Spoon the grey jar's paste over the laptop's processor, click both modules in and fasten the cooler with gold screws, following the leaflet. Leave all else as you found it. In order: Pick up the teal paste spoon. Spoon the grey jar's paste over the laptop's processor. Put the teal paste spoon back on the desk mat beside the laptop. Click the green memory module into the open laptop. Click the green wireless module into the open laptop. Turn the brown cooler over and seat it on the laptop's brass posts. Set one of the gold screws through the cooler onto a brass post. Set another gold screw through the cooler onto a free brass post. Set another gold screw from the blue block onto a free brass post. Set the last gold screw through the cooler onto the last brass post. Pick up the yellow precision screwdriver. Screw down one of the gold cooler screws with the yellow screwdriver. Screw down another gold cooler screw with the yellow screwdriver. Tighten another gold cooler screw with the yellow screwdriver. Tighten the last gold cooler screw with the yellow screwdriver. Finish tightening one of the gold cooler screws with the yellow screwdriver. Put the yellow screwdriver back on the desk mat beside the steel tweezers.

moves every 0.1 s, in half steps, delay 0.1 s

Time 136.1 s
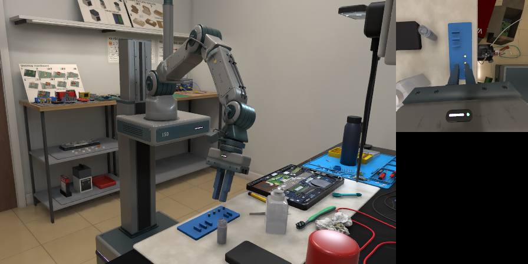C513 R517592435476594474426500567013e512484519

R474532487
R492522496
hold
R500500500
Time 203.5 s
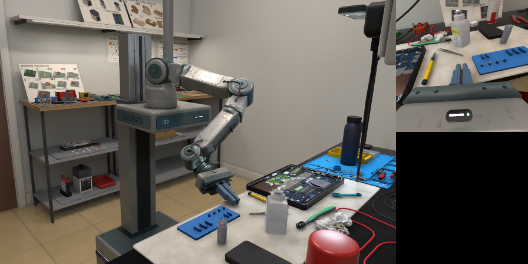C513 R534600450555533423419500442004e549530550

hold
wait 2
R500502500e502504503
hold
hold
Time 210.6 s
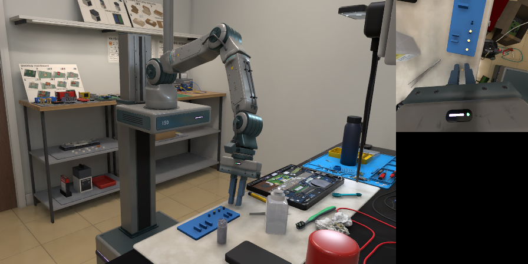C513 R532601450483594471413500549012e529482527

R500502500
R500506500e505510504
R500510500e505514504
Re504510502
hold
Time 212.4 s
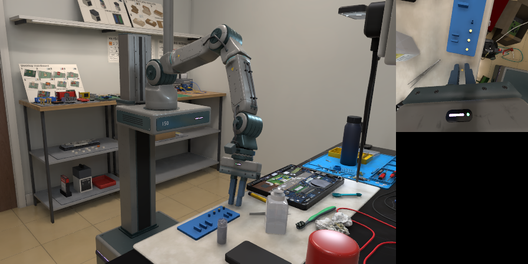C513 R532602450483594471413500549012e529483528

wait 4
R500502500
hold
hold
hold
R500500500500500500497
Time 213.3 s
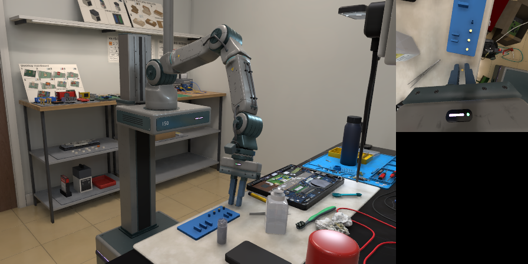C513 R532602450483594471413500549012e529483528

hold
R500500500500500500497
hold
hold
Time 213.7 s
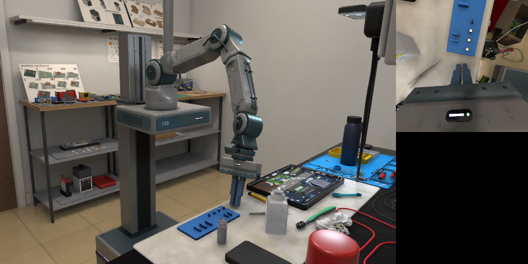C513 R532602450483594471413500549004e529483528

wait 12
R500496500
R500492500e500492500
R500492500e502494499
Re500496500
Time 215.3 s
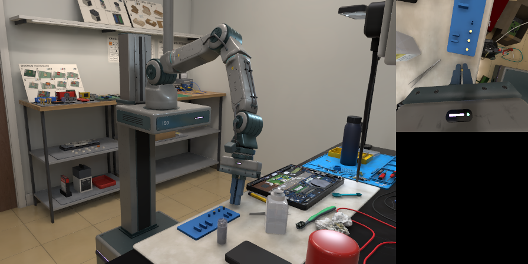C513 R532601450483594471413500549004e529483528

hold
hold
hold
R509482503498494501500
R525464507498486501500
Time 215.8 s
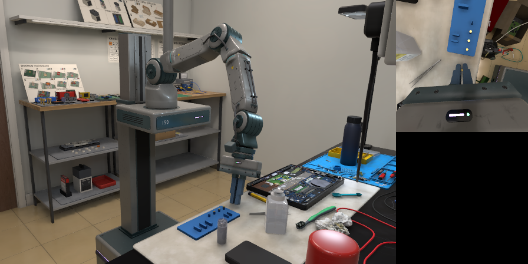C513 R532600450483594471413500549004e529482528

R546462514496476501500
R560474520496468501500
R568480521497464502500
R571480522496462501500
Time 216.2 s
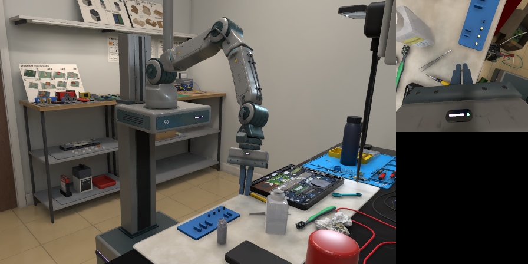C513 R539595452487593467407500538004e531476532

R569484523494462502500
R566488522494462502500
R565490521497462499500
R557494519500462500500
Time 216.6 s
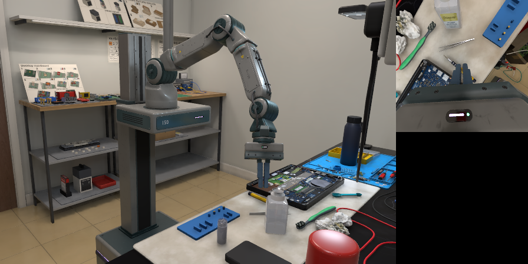C513 R554591457496592461401500511004e533473537

R550498516501462502500
R549500518501462502500
R547502516503462501500
R545504515503462501500
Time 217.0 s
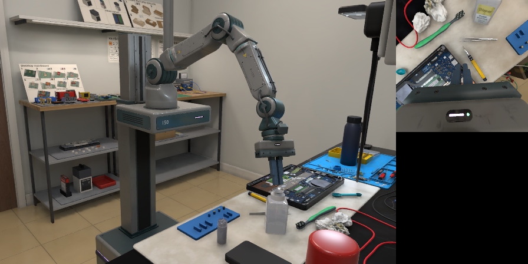C513 R567590461507592462402499479004e531472535

R546506517503462501500
R547506519503462501500
R547506519503462501500e473514465
R544508518506464501500e467518459
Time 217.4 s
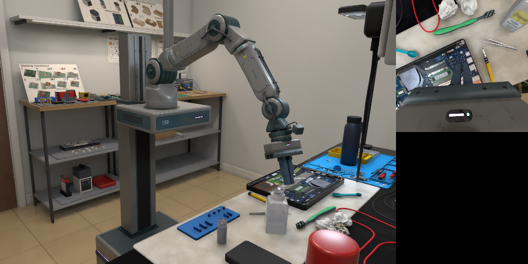C513 R577591465516593467412499453004e527473531

R540508516504466499500e467522459
R536508514503468501500e472526463
R524520510503478501500e482530471
R513528505500490500500e491530480
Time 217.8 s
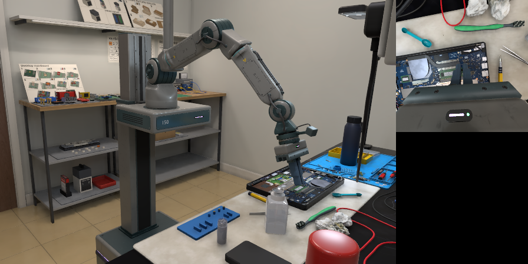C513 R585593468523594475427500432004e521478523

R505522504e498520489
Re498506497
hold
R500500500
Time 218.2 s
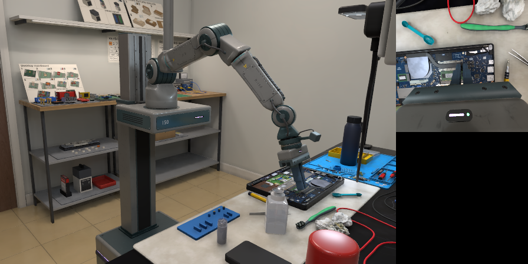C513 R587597469524594476430500429004e520482520

hold
R500502500
R501504497
hold
hold
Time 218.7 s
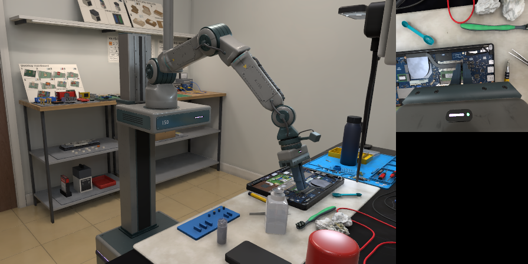C513 R587597469524594476430500429004e520482520

hold
R498500501
R498502501
R500502500
hold
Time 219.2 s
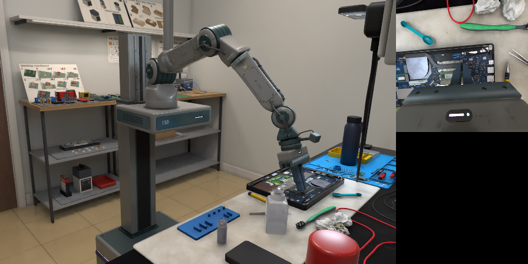C513 R587598469524594476430500429004e520483520

hold
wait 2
R500502500
R500504500
hold
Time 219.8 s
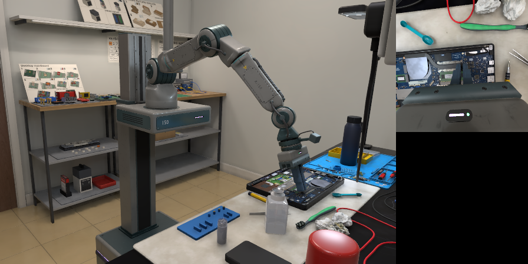C513 R587598469524594476430500429004e520483520

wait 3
R500502500
R498504501e500506500
Re500504500
hold
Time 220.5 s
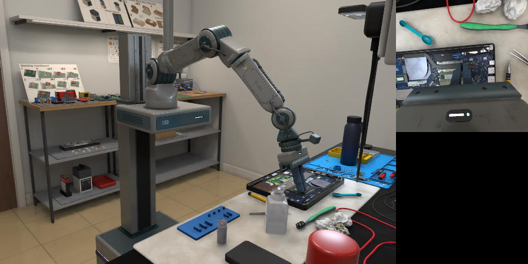C513 R587599469524594476430500429004e520484520

hold
hold
hold
R500500500
hold
R500498500
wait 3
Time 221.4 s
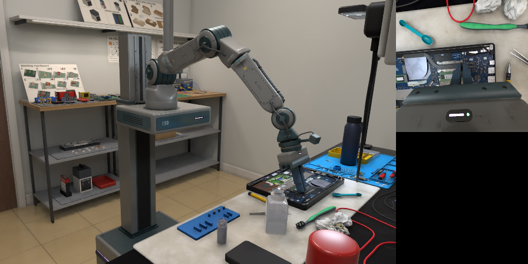C513 R587599469524594476430500429004e520484520

R500500500502500499504
hold
R500500500500500500500
hold
hold
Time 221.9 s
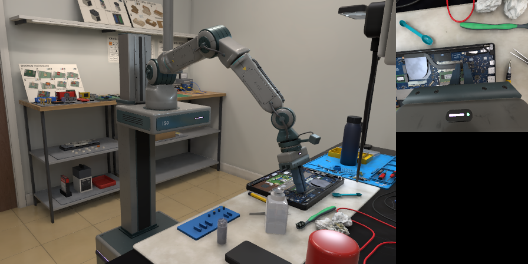C513 R587599469524594477430500429007e520484519

hold
hold
R500486500500500500508
R500474500
R500478500
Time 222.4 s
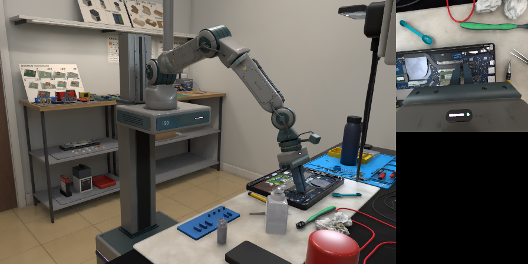C513 R587598469524594476430500429013e520483520

hold
hold
hold
hold
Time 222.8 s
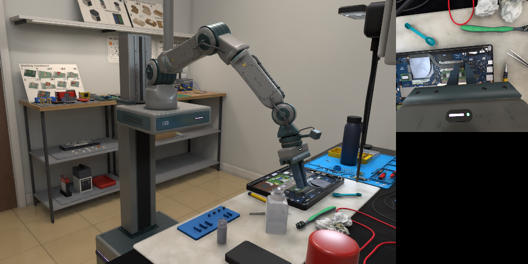C513 R587595469524594476430500429015e519481520

hold
R489486495500508500500
R478474489498516501500
R464474483497526499500
R455488480497532499497
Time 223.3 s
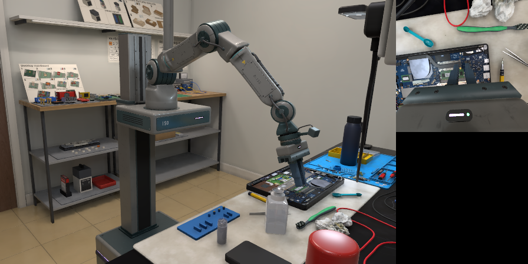C513 R585592467523594475426500433015e519478521

R451492478496536498500
R450490476496538498500
R451490478497538499500
R448490477496538501500
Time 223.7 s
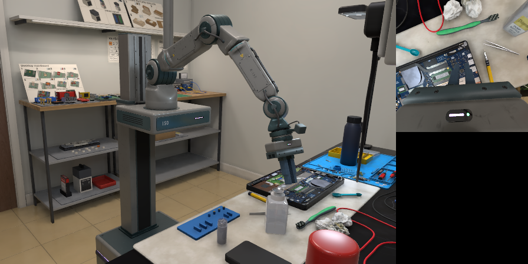C513 R575590463517593467411500454012e520473525

R448490477494538499500
R448492477496538498500
R450494476497538499500e518498519
R450496476497536499500
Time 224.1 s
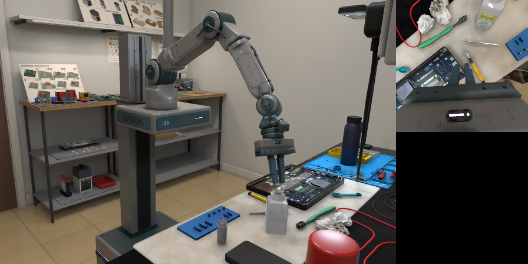C513 R564588458507592461402499480012e523470530

R451496478496536501500
R447496476496538501500
R443500474499538498500
R437502473502538499500
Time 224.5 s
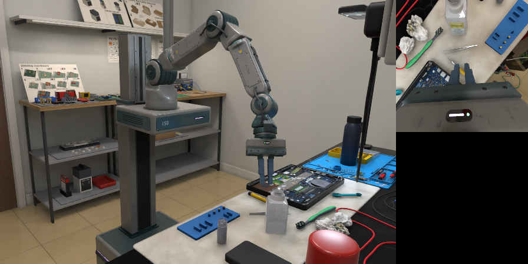C513 R554587453496590458400499507012e526471532

R429506467503538498500
R429510467504536499500
R425512464506536498500
R426514463506536498500
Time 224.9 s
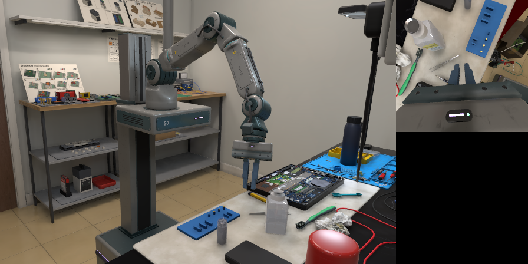C513 R539588447486591462406500535012e523473528

R425516462505538497500
R429516464505536497500
R433516466505534497500
R441518470506532498500
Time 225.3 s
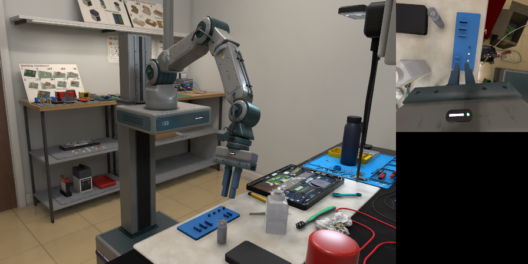C513 R524591439479593470419500558012e516478520

R460526481504520499500
R482530491502508499500
R496520498
R499506498
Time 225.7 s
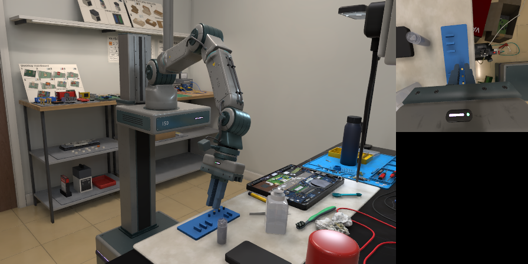C513 R515596435476594477429499570012e512484514

hold
hold
R501504502
R502506503
R501506502
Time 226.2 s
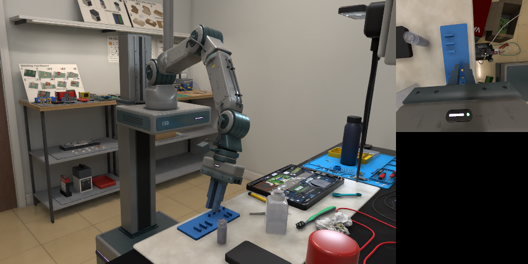C513 R515598435476594476429500570012e512485514

hold
hold
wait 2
R500502500
R500504500e509508503
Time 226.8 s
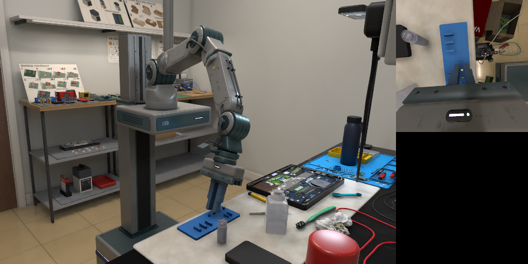C513 R515598435476594476429499570012e512486514

Re508506504
hold
hold
hold
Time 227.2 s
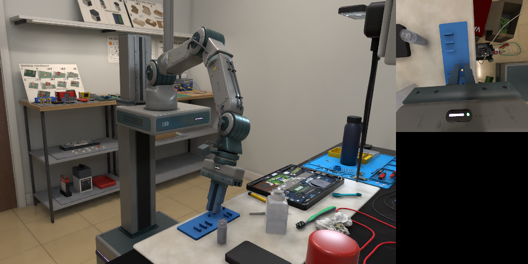C513 R515599435476594476429500570012e513487514

R501502502
hold
R500500500
R500498500
hold
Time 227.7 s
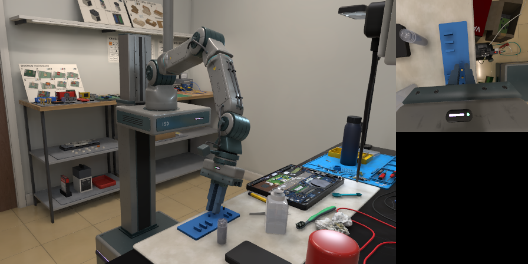C513 R515599435476594476429499570012e513487514

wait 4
R500502500
hold
hold
hold
